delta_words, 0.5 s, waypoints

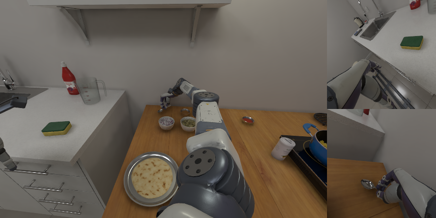R 7 508 800, -14 99 -11, -75 -3 66, 2, tips 16 38 125, 24 55 126, 6 55 126, -10 40 58, -21 40 53. L -469 331 244, 0 100 0, 89 0 -45, 96, tips 15 12 123, 21 -106 124, 4 -106 125, -13 -107 122, -28 -104 102. Base. Head -63 33. Camera 1343, 0 55 84, 100 0 0

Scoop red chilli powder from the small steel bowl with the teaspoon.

R left 60 up 80 near 30 tipaway 3 cw 7 tipright 3 close 2t501509497i499497499m500496499r500502498l500502498 L right 0 B500500500
